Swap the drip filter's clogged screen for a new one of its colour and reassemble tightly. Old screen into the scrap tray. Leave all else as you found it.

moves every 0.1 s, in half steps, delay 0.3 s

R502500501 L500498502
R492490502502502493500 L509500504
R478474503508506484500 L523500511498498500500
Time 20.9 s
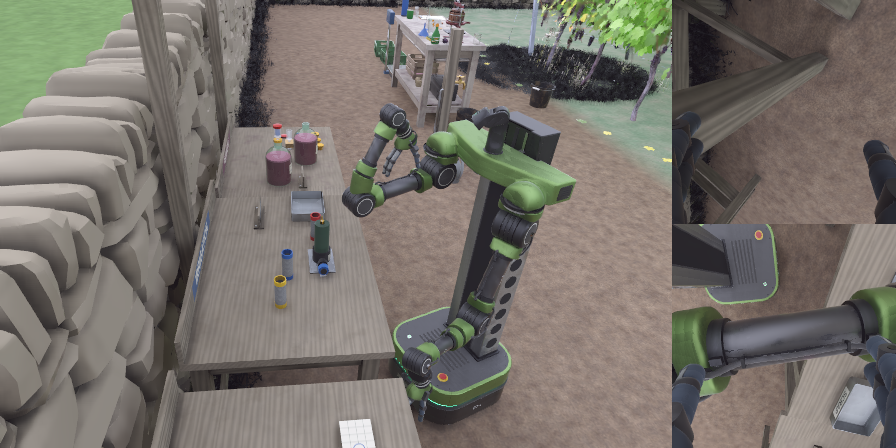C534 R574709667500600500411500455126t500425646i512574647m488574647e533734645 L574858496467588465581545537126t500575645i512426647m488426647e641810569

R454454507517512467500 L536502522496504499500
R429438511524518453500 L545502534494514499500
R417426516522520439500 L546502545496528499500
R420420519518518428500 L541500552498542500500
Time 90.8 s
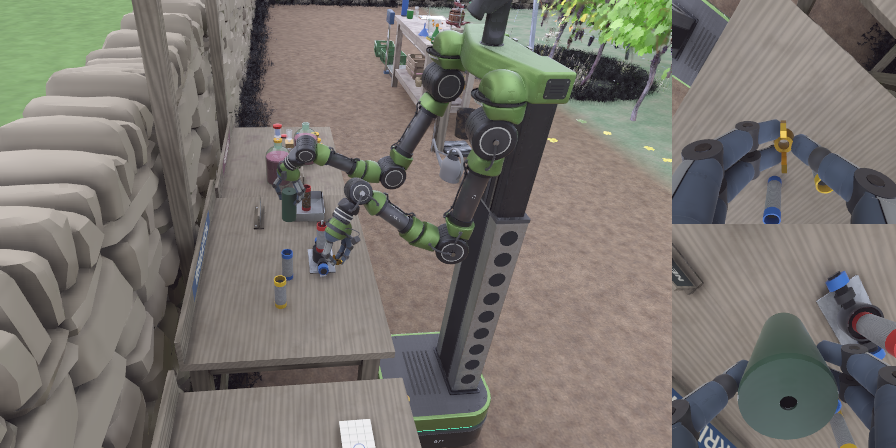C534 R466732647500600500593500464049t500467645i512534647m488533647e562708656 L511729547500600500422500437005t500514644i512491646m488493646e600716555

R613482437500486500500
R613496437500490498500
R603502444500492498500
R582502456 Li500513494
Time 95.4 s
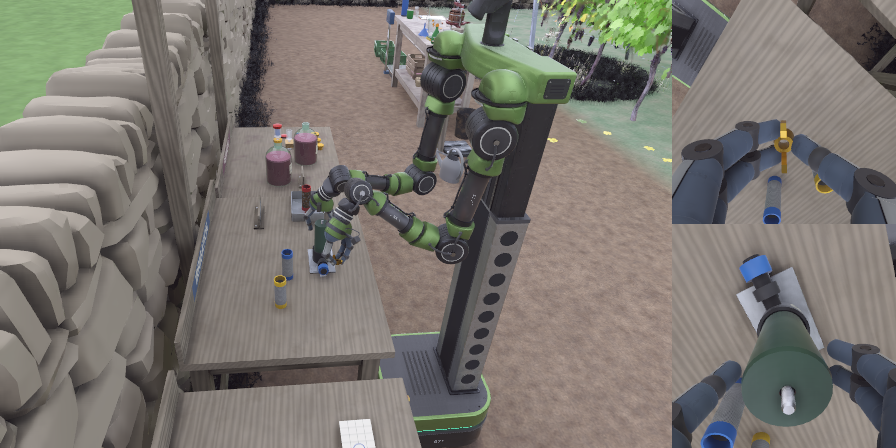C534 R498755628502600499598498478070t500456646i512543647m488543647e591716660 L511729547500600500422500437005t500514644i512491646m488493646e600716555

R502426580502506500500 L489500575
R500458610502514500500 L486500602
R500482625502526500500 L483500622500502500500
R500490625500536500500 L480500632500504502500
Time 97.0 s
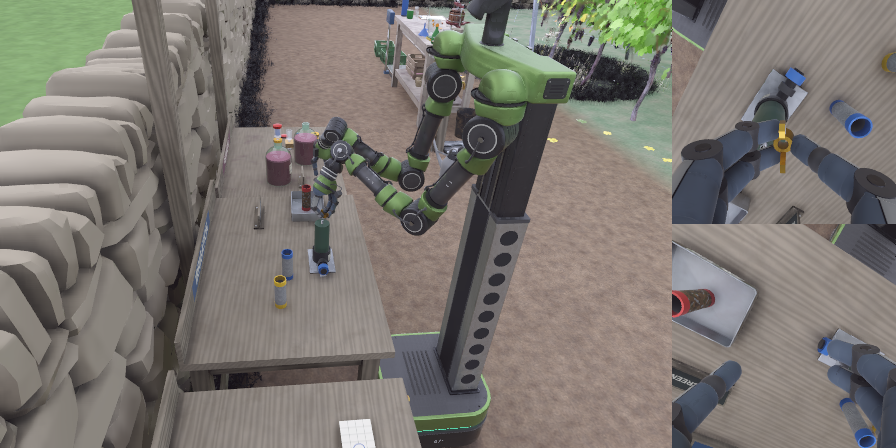C534 R497729685501600499562499421070t500456646i512543647m488543647e583715665 L499731619500600500418500442005t500513644i512491646m488493646e578706580

R502494540 L500526502t500485494i500517492m500508497
L502512498t500489496i500514494m500506498
L504502496500500500500
L504500498i500514493
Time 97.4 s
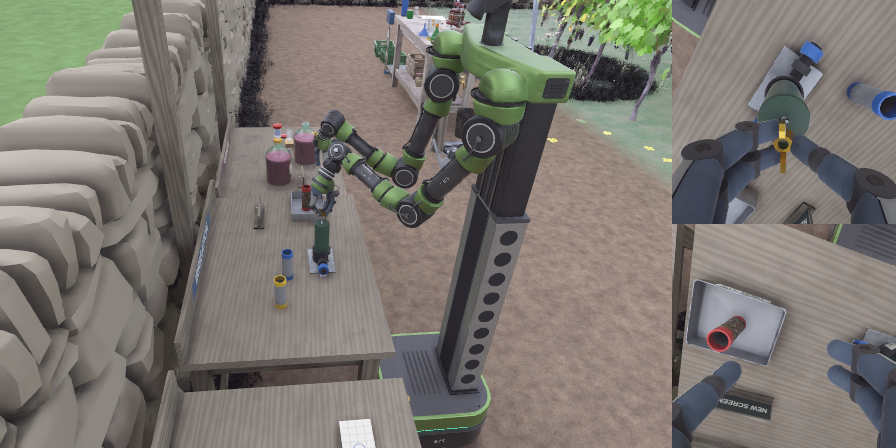C534 R497728704500600499548499412070t500456646i512543647m488543647e578714670 L498739629500600500418500442004t500513644i512491646m488493646e576704584

Lm500506497
hold
hold
L502498496
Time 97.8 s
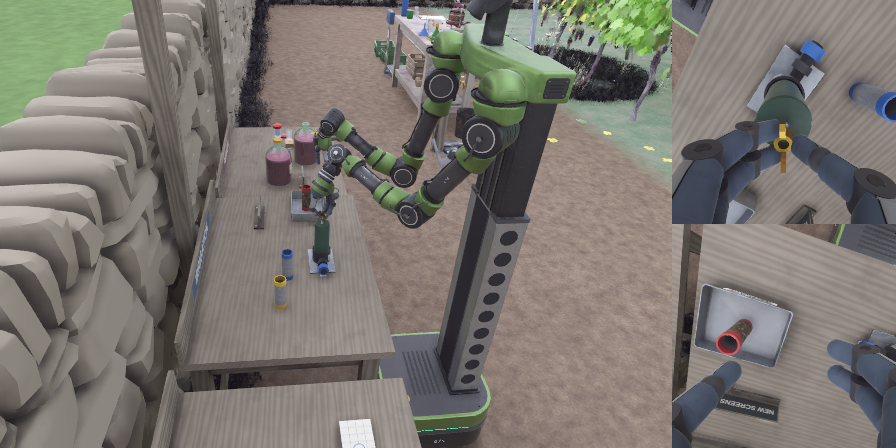C534 R497728705500600500547500412070t500456646i512543647m488543647e578714670 L498740629500600500418500442005t500513644i512491646m488493646e577704584

R504498496
hold
L504498496
hold
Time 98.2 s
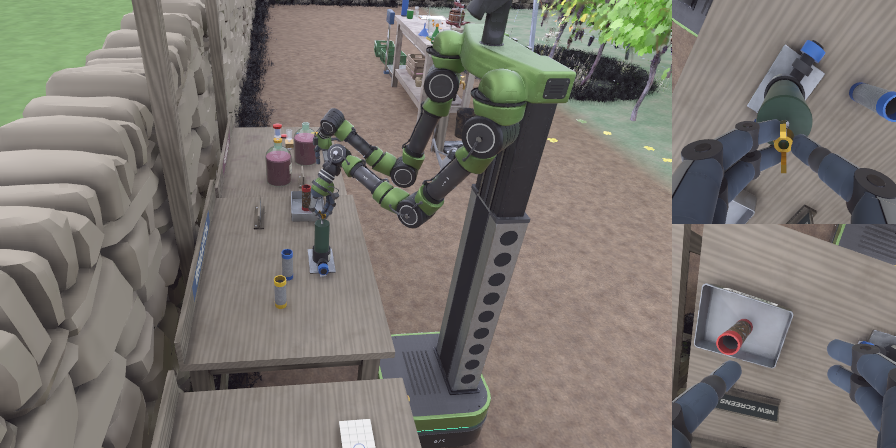C534 R497728705500600500547500412070t500456646i512543647m488543647e578714670 L498740629500600500418500442005t500514644i512491646m488493646e577704584

hold
hold
L502500498
L502506498
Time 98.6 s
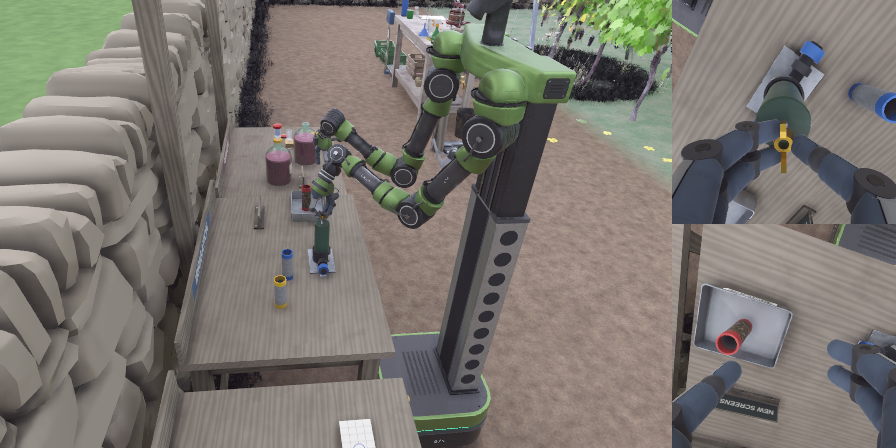C534 R497728705500600500547500412070t500456646i512543647m488543647e578714670 L498740629500600500418500442005t500514644i512491646m488493646e577704584

R502498498 L504510498
L504510498
L504508500
L502508500
L502508498
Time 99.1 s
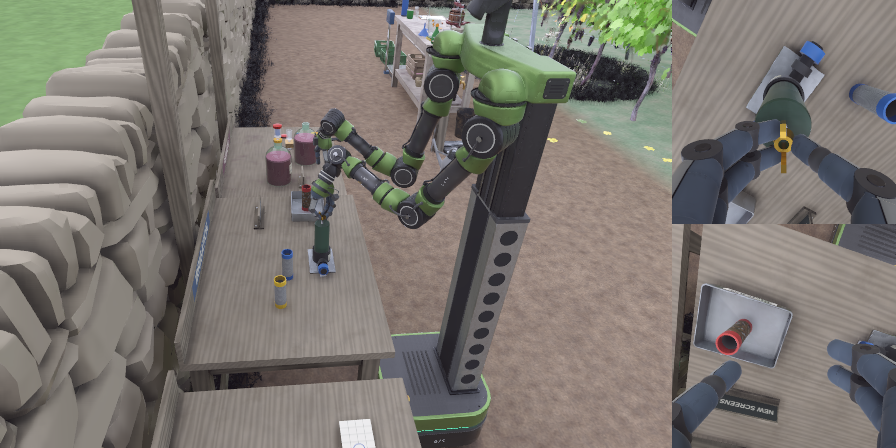C534 R497728705500600500547500412070t500456646i512543647m488543647e578714670 L498741629500600500418500442005t500514644i512491646m488493646e577704584

L502508498
L502510498
L502510498
L502508498
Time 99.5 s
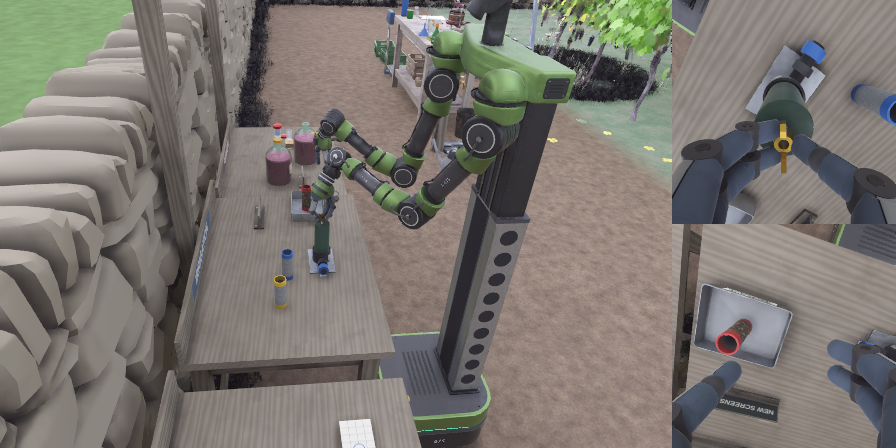C534 R497728705500600500547500412070t500456646i512543647m488543647e578714670 L498743629500600500418500443005t500514644i512491646m488493646e577705584

hold
L502500498
Li500514494
hold
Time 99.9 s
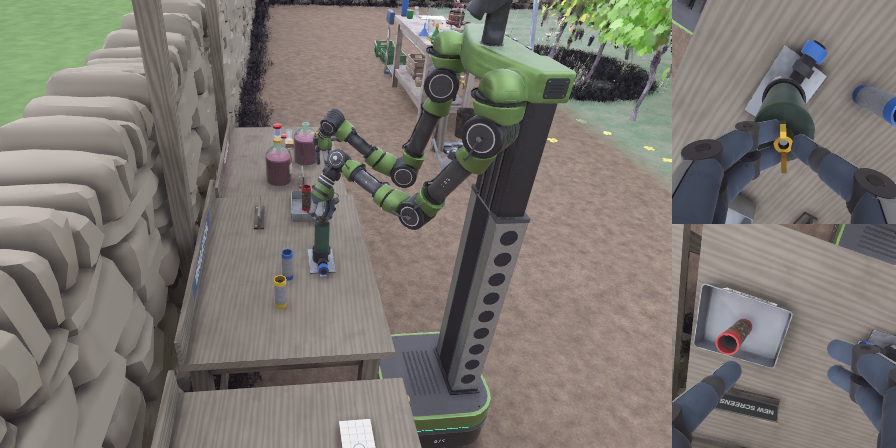C534 R497728705500600500547500412070t500456646i512543647m488543647e578714670 L498745629500600500418500442005t500514644i512491646m488493646e577705584

hold
L502500498500524500500t500485493i500516492m500509496
L502500498500548500500t500483492i500518491m500510495
L502500498500572500500m500511495
L502500498500586502500
L502498498500590502500t500485494i500517492m500509497
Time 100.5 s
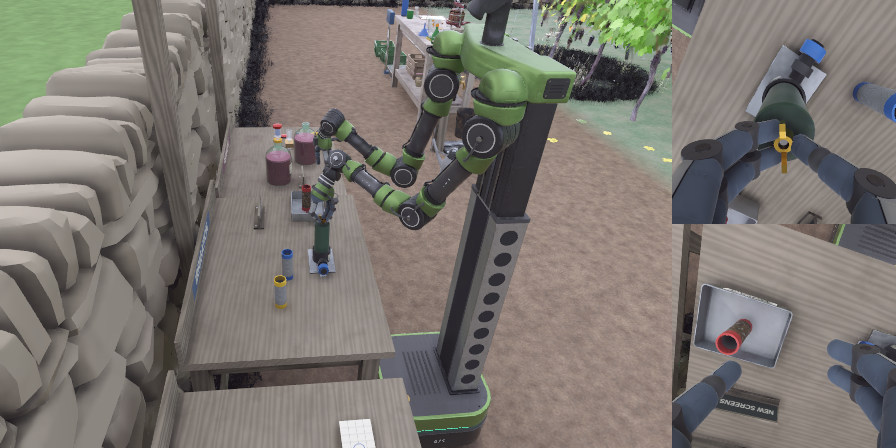C534 R497728705500600500547500412070t500456646i512543647m488543647e578714670 L498745629500600500414500449004t500513644i512491646m488493646e578705583

L502498498502584502500t500483493i500519491m500510496
L502498498502564502500t500483492
L500500498502544502500m500511495
L500500498500524500500t500486494i500517492m500509496
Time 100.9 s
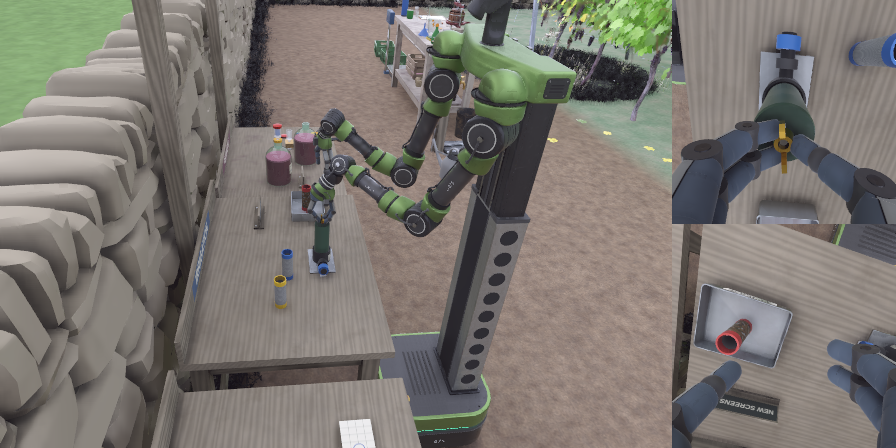C534 R497728705500600500547500412070t500456646i512543647m488543647e578714670 L498745629500600500400500496004t500513644i512491646m488493646e582708578

Lt500485493i500518491m500510495
L500498498500504500500t500484493i500519491m500511495
hold
hold
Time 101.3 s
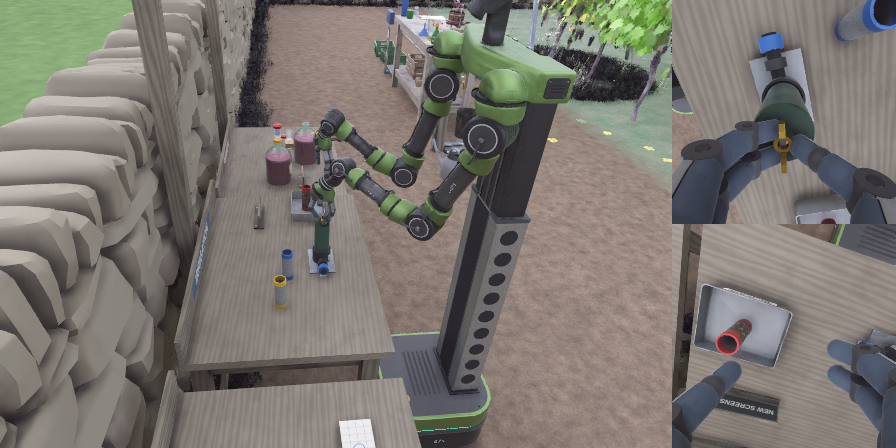C534 R497728705500600500547500412070t500456646i512543647m488543647e578714670 L498745629500600500402500522004t500513644i512490646m488493646e583709575

Lt500488495i500513494m500508496
Lt500496498i500505498m500503499
Lt500501500i500499500m500499500
Lt500502500i500498500m500498500
L502500498t500503500i500498500m500497500
Lt500504500i500497500m500496500
Lt500513501i500487500m500483500
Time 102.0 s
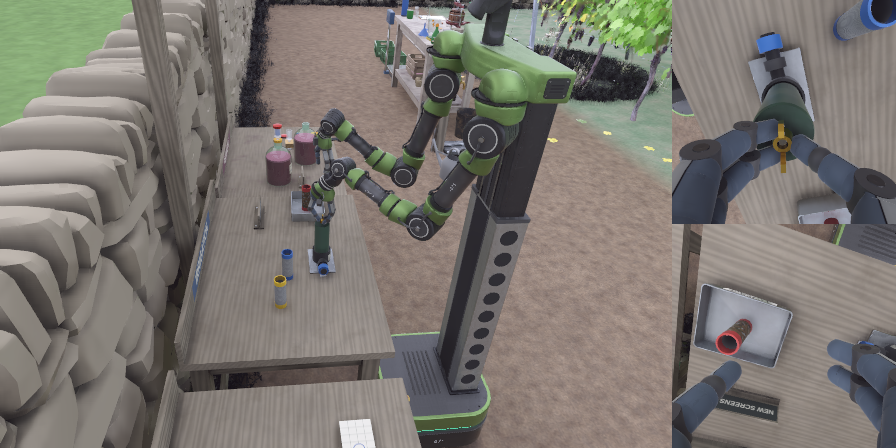C534 R497728705500600500547500412070t500456646i512543647m488543647e578714670 L498745629500600500403500523006t500514644i512489646m488492646e583709575

Lt500518501i500477499m500473499
Lt500524502i500473500m500470500
Lt500526501i500472500m500471500
Lt500530500i500473500m500477500
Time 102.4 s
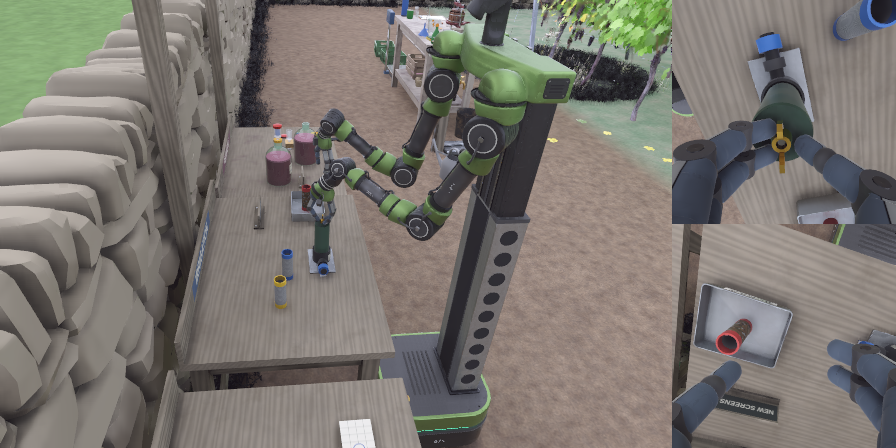C534 R497728705500600500547500412070t500456646i512543647m488543647e578714670 L498745629500600500403500523018t500519644i512484646m488486646e583709575

Lt500530499i500477500m500474500
Lt500525499i500479500m500475500
L504498498
L508498495
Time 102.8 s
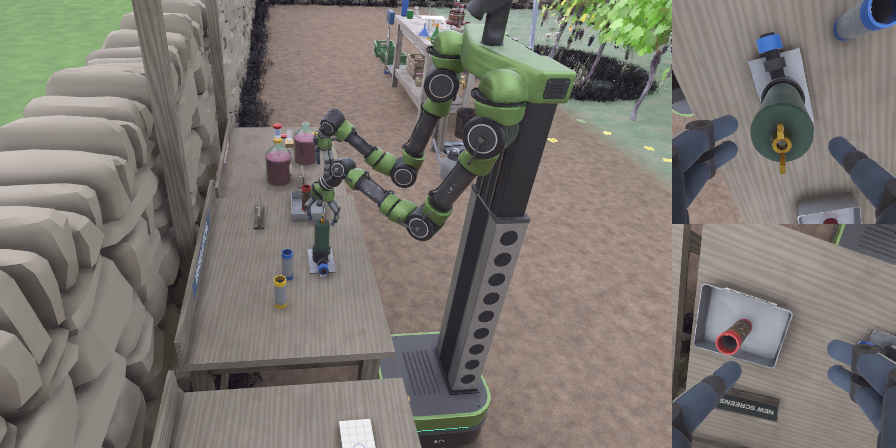C534 R497728705500600500547500412070t500456646i512543647m488543647e578714670 L498745629500600500403500523083t500551646i512451647m488451647e583709575

L516496495t500501500i500495500
L527496491i500496500
L539494490
L551492487
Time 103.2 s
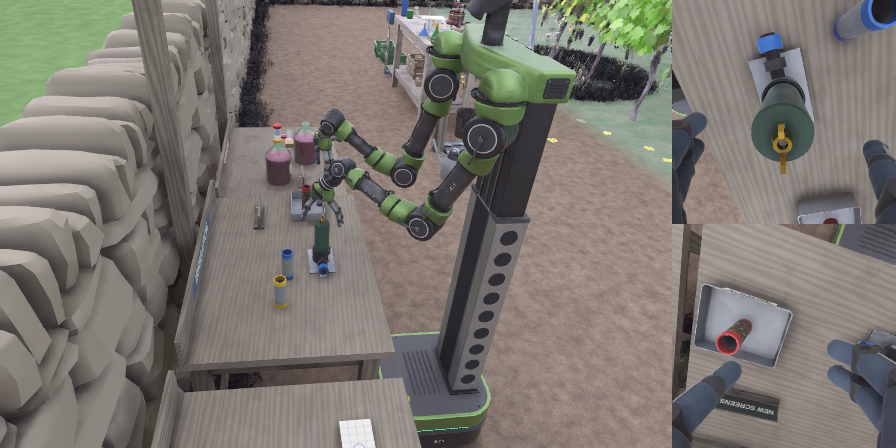C534 R497728705500600500547500412070t500456646i512543647m488543647e578714670 L498745629500600500403500523126t500575645i512430647m488426647e583710575

L555492487
L551492487
L544494496
L539496512
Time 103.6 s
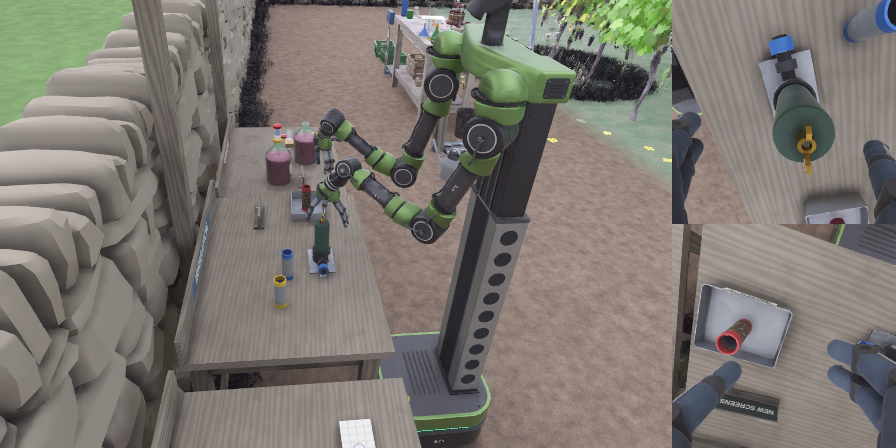C534 R497728705500600500547500412070t500456646i512543647m488543647e578714670 L504744627500600500403500523126t500575646i512426647m488426647e588711573

L538498524
L542500524
L547500514
L550500493
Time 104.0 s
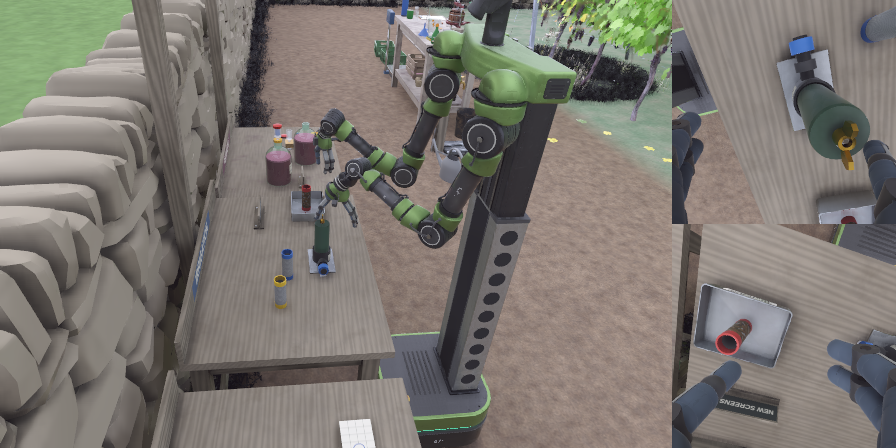C534 R497728705500600500547500412070t500456646i512543647m488543647e578714670 L512743627500600500403500523126t500575646i512426647m488426647e593713570

L542500474
L526500457t500497501
L507500449
L485500449t500497501
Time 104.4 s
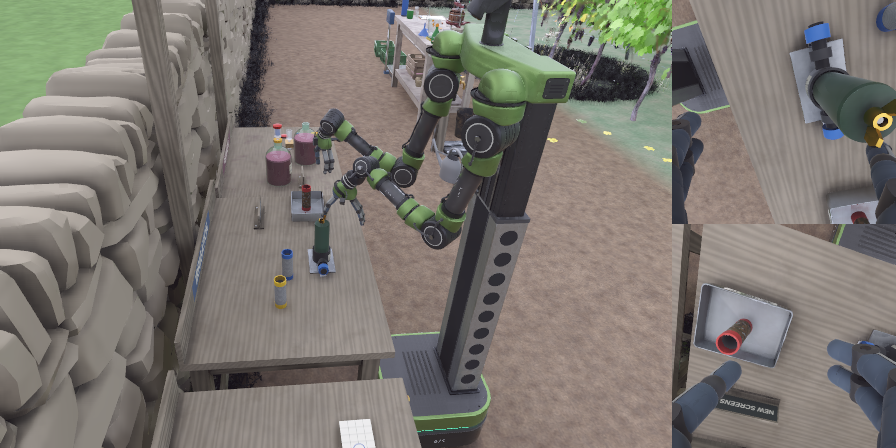C534 R496728705500600500547500412070t500456646i512543647m488543647e578714670 L519743630500600500403500523126t500577645i512426647m488426647e596714569

L470500455
L457500468
L453498486
L455498508t500502499
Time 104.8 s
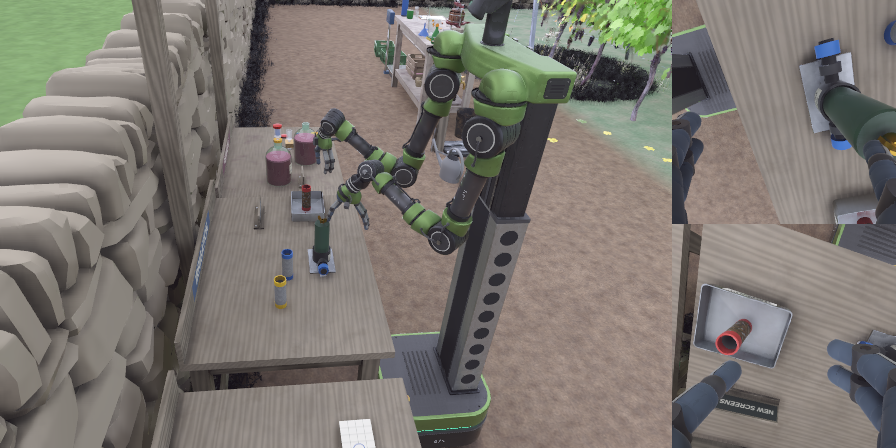C534 R497728705500600500547500412070t500456646i512543647m488543647e578714670 L521743622500600500403500523126t500574646i512426647m488426647e600715564

L462498526t500504499
L480498540t500505498
L498498546t500505498
L519498548t500504498
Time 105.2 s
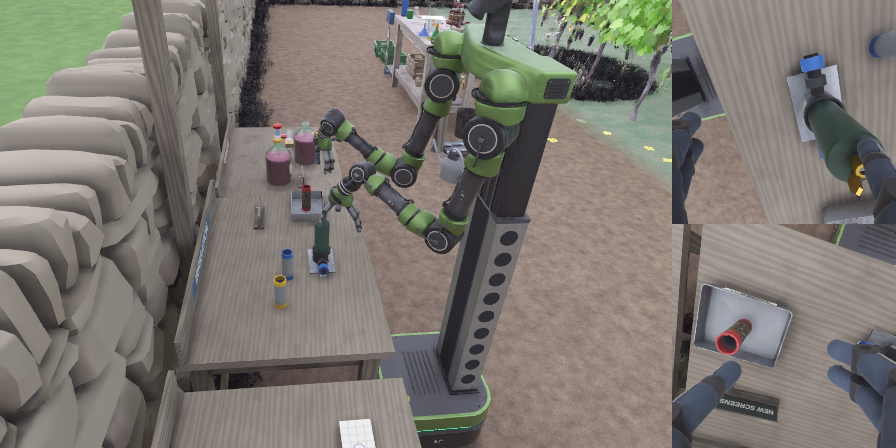C534 R497728705500600500547500412070t500456646i512543647m488543647e578714670 L514744619500600500403500523126t500571647i512426647m488426647e596714566

L536500541t500503499
L549500526
L553500507
L551500487t500497502
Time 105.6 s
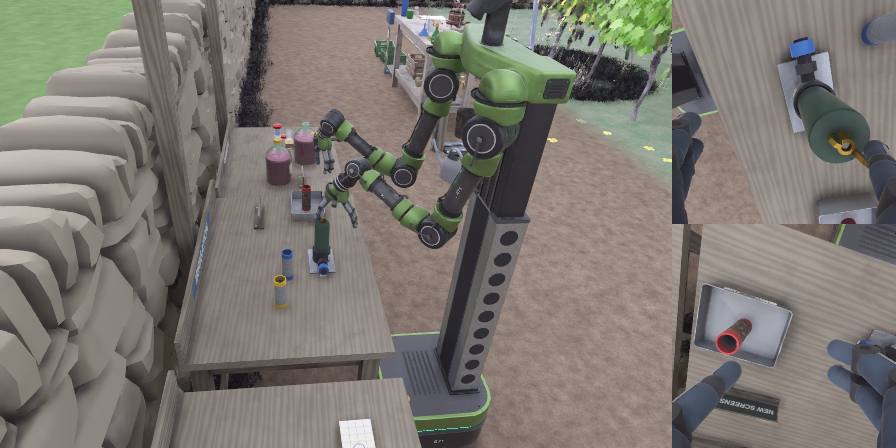C534 R496728705500600500547500412070t500456646i512543647m488543647e578714670 L512744628500600500402500522126t500577644i512426647m488426647e593713571

L539500470t500495502
L524500456t500494503
L503500449
L483500449t500495502
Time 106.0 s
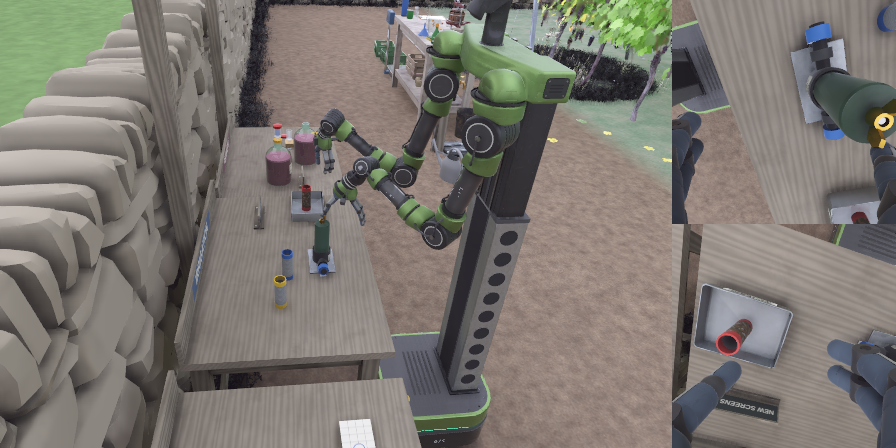C534 R497728705500600500547500412070t500456646i512543647m488543647e578714670 L519744630500600500403500523126t500580643i512426647m488426647e597714569

L468500457
L457500470
L451500489
L455500510t500503499
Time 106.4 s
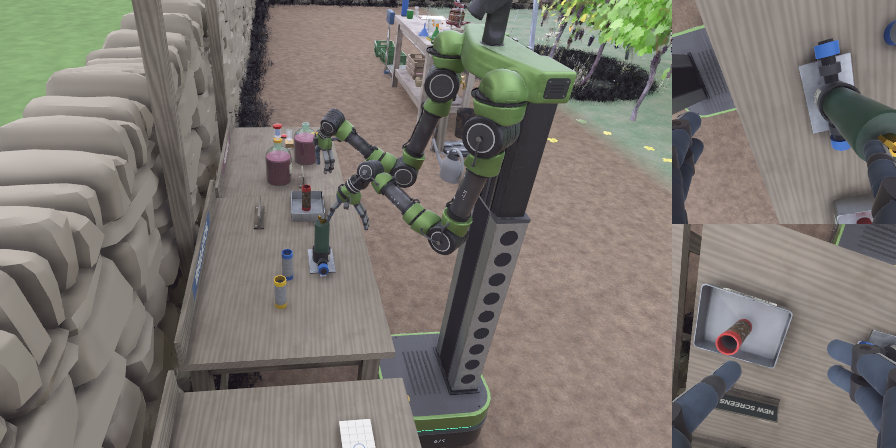C534 R497728705500600500547500412070t500456646i512543647m488543647e578714670 L521744622500600500403500523126t500574646i512426647m488426647e600715564

L464498527
L482498542t500505498
L503498548t500505498
L523498548t500505498
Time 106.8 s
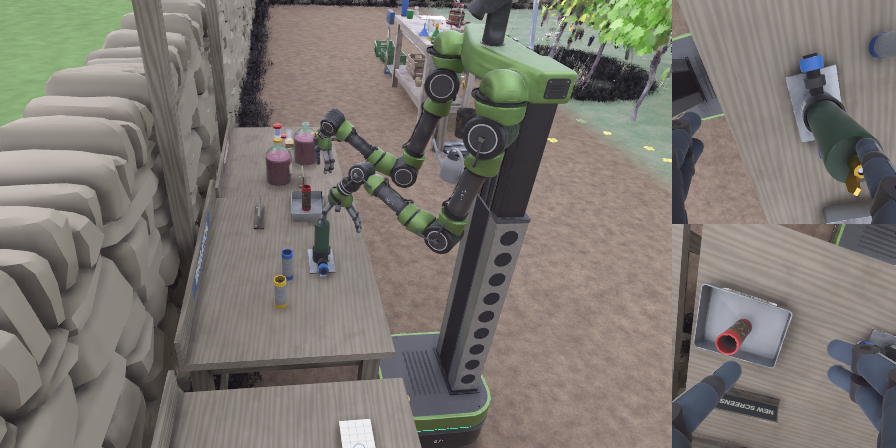C534 R497728705500600500547500412070t500456646i512543647m488543647e578714670 L512744620500600500403500523126t500571647i512426647m488426647e595714567

L540498538t500504498
L550500523
L553500505t500499500
L549500483t500497501
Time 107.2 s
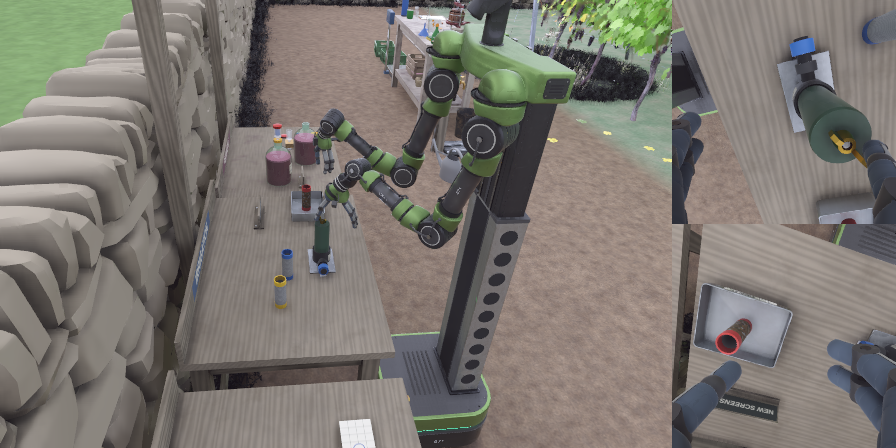C534 R496728705500600500547500412070t500456646i512543647m488543647e578714670 L511744627500600500402500522126t500576645i512426647m488426647e593713570

L535500469t500495502
L516500456t500495502
L500500456t500495502
L495500468t500496502
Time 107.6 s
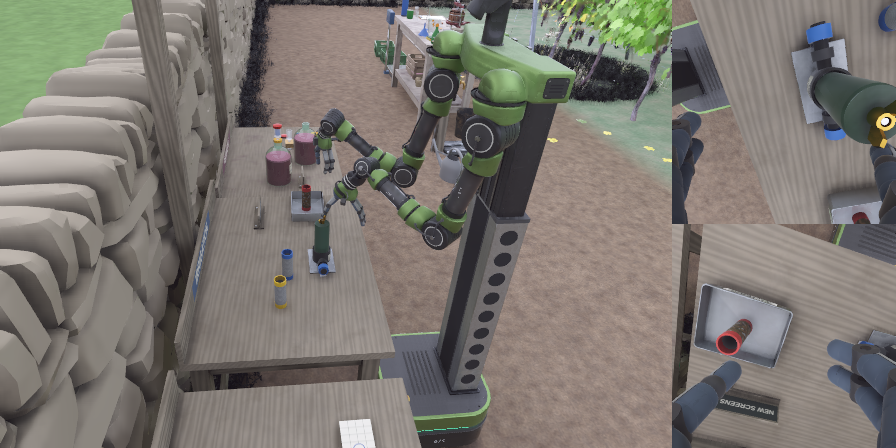C534 R497728705500600500547500412070t500456646i512543647m488543647e578714670 L520744630500600500403500523126t500579643i512426647m488426647e597714568

L496500484t500497502
hold
hold
L488500483
